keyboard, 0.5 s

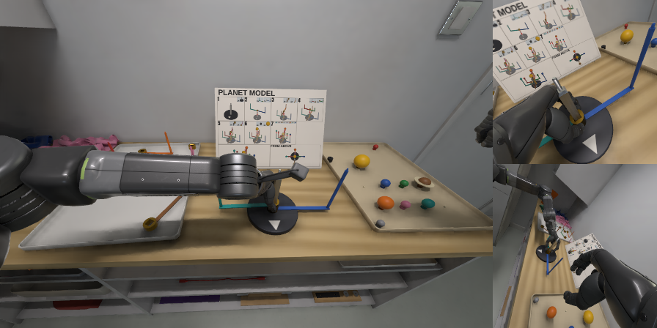R 435 131 231, -28 95 13, -87 -31 39, 42, tips 15 18 124, 24 75 125, 6 75 125, -10 40 66, -21 39 60. L 86 366 302, 35 93 -4, -13 1 -99, 25, tips 15 -26 124, 24 -66 125, 5 -67 125, -10 -43 56, -22 -42 51. Base. Head -6 20. Camera 1175, 2 61 79, 100 -3 0

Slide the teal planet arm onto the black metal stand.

R> x1 L> f1 s1 z15 thumb 0 10 1 index 0 -11 1 middle 0 -11 1 ring 0 1 3 little -1 1 1
